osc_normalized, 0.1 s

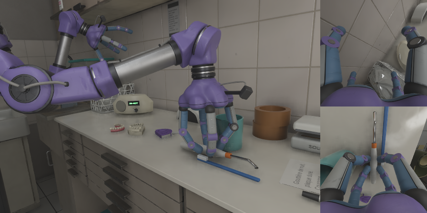R 708 -443 31, 3 -6 -100, -93 37 -5, 31, tips 0 -25 178, 25 1 178, 1 25 178, -25 -1 178. L 616 258 331, 84 0 -54, 0 -100 0, 195, tips 0 110 179, 110 0 179, 0 -110 179, -110 0 179. Camera 421 -902 258, 32 93 -21, 94 -34 -6

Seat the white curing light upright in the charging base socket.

[0.000, 0.000, 0.000, 0.000, 0.000, 0.000, 0.84, 0.000, 0.000, 0.000, 0.000, -0.006, 0.005, 0.000, 0.000, 0.000, -0.001, 0.006, 0.005, 0.000, 0.000, 0.000, 0.000, 0.000, 0.000, -1.00, 0.000, 0.000, 0.000, 0.000, 0.000, 0.000, 0.000, 0.000, 0.000, 0.000, 0.000, 0.000]
